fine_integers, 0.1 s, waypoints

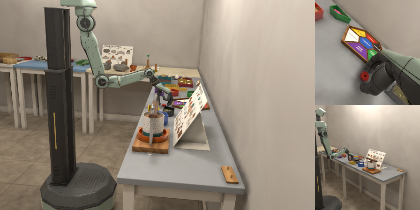R 634 111 29, 0 -1 -100, 100 9 0, 46, tips 19 23 149, 31 89 150, 8 89 150, -14 48 80. Base. Camera 676 -1938 632, -4 96 -29, 100 6 5
63368,11051,2899,21196,23165,-93,4634,1935,2341,14863,3066,8906,15037,798,8863,14999,-1356,4839,7985,0,0,0

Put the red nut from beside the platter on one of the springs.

63579,11462,2050,21186,23164,-34,4623,1955,2367,14896,3047,8931,14994,802,8843,14969,-1333,4860,7900,0,0,8
